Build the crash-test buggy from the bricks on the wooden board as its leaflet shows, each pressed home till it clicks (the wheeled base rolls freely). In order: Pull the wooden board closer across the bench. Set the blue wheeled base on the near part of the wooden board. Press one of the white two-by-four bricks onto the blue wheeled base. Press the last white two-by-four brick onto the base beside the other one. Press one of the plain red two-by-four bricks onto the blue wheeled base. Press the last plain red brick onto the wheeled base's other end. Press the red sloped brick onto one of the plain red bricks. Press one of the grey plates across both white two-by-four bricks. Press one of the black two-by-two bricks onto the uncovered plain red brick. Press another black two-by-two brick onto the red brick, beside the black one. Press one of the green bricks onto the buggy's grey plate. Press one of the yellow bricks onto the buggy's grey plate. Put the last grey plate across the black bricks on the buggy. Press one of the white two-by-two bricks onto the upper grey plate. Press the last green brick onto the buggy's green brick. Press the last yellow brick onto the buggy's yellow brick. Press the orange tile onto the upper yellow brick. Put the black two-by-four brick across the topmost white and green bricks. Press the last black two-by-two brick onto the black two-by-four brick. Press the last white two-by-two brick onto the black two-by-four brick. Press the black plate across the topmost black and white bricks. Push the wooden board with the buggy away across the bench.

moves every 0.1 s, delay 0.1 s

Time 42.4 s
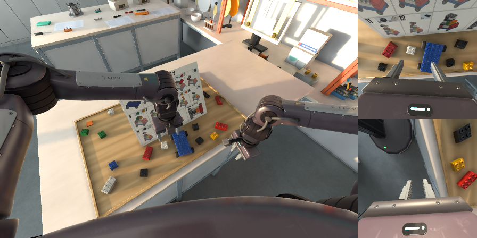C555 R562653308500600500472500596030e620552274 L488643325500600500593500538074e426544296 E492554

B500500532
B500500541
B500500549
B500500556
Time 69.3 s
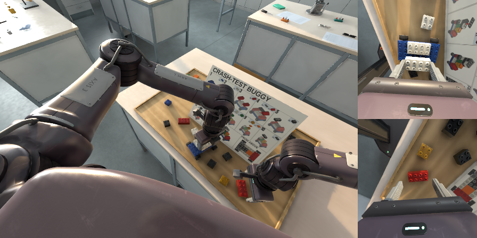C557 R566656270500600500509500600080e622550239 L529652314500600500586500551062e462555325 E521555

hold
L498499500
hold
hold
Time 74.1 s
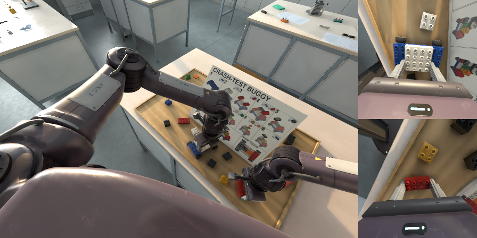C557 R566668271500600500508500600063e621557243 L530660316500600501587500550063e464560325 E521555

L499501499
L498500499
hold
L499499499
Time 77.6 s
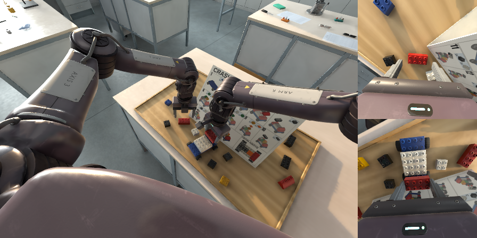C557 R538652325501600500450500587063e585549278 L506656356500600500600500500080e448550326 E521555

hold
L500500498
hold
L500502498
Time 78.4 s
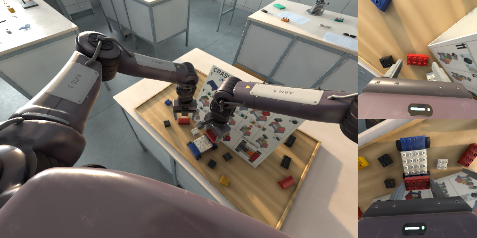C557 R538652325501600500450500587063e586549278 L506661355500600500600500500080e449552326 E521555

L500514498
L500510498501500500471
L500506498
L500502499
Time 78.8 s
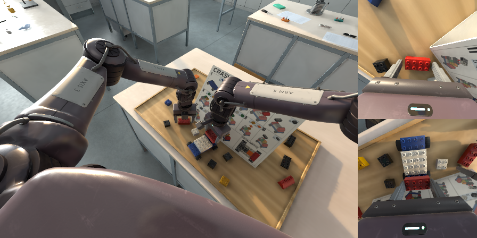C557 R538652325501600500450500587063e585549278 L506667355500600500600500500080e451556326 E521555

hold
hold
hold
hold
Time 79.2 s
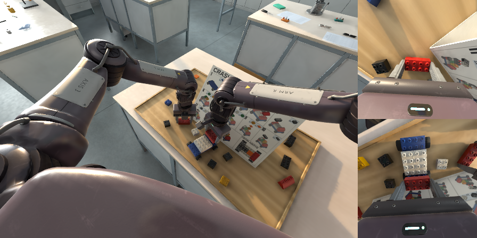C557 R538652325501600500450500587063e586549278 L506668355500600500600500500062e451556326 E521555

hold
R502503498
R503507497500499500500
R502509498
R500509498
R500507498
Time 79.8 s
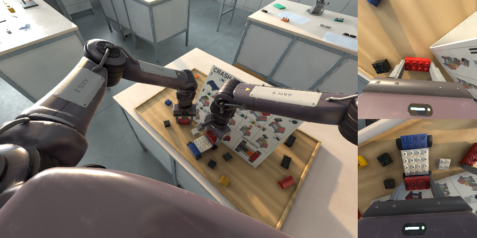C557 R539655324501600500450500586063e586550278 L506668355500600500600500500062e451556326 E521555

R500504499
R500502499
hold
hold
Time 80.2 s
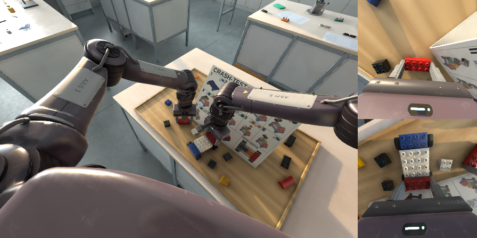C557 R539657324501600500450500586063e585552278 L506668355500600500600500500062e451556326 E521555

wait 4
R499500498
R498501497
hold
R499501498
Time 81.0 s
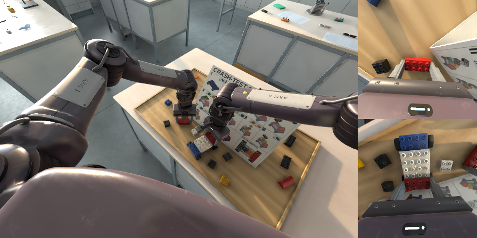C557 R538658324501600500450500586063e585552279 L506668355500600500600500500062e451556326 E521555

hold
R500502498
R500504499
R500507499
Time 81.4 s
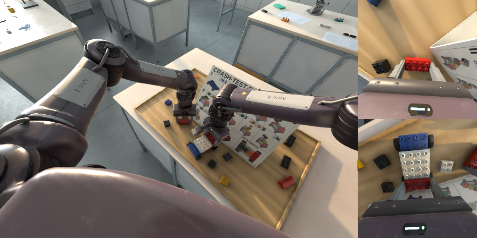C557 R538659324501600500450500586063e585553279 L506668355500600500600500500062e451556326 E521555

R500513499
R500518499
R501516499
hold
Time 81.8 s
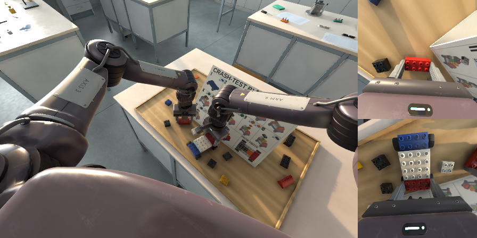C557 R538660326501600500450500586063e584554281 L506668356500600501600500500062e451557327 E521555

hold
hold
hold
hold
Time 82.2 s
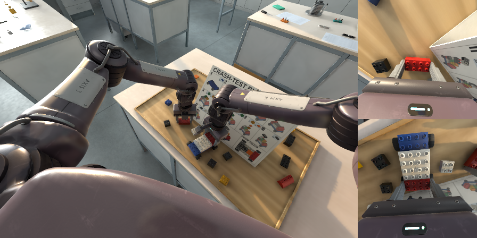C557 R539660326501600500450500586063e584554281 L506668356500600501600500500062e452557327 E521555

R500513498
R499508499
R499503500500500501511
R499501500
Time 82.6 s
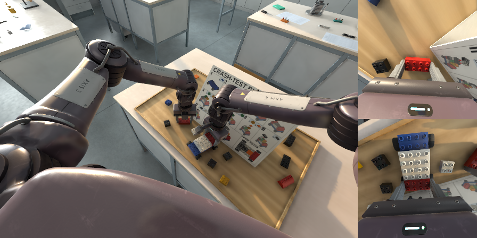C557 R538660325501600500450500586063e584554280 L506668356500600500600500500062e452557327 E521555

R499500500
hold
hold
R499500498
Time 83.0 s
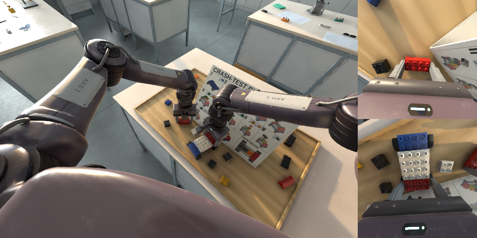C557 R538660325500600500450500586074e584554279 L506668355500600500600500500062e451556326 E521555

hold
hold
hold
hold
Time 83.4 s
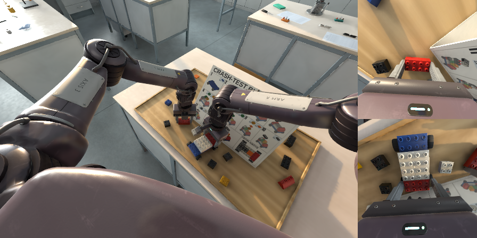C557 R538660324500600500450500586074e584554279 L506668355500600500600500500062e451556326 E521555

hold
R500488499 L500489498
R502477497500500500506 L500479497
R507473488500496500500e512481494 L501473494500502500500
R514477478500491500500e520480489 L503474487500506501500
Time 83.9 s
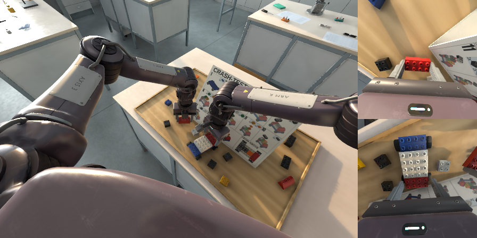C557 R538655324500600500450500586074e586551278 L506663354500600501600500500062e449553325 E521555

R522483470500486500500 L505479480500511501500
R528490464500483500500 L506487475500515500500
R529493462500482500500 L508490474500517500500
R528493461499482500500 L508491471499518500500
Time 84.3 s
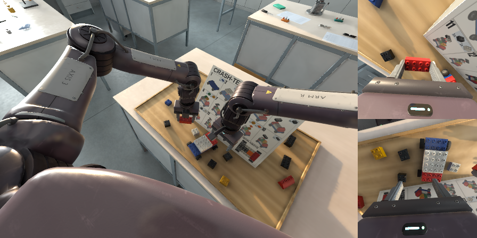C557 R547647313500600501434499575080e598543271 L508655347500600501599500485062e447548326 E521555

R528493461499482500500 L508491468499518500500
R527494463500482500500e525488470 L508491466500517500500
R527495465500482499500 L509491466500517500500
R528496468500482499500 L508492468500517500500e511491499
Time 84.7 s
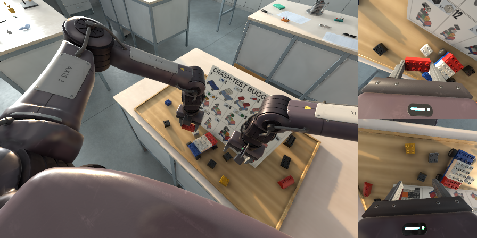C557 R559645296500600501416499554080e610538257 L511651334500600500591500459062e447544326 E521555

R528498472499482500500e523506465 L507494471500517500500
R529500475499482500500e523515462 L506496474500518500500
R532503478500482500500e519515461 L506498476499518500500
R533504481500482500500e514511463 L505499477499517500500
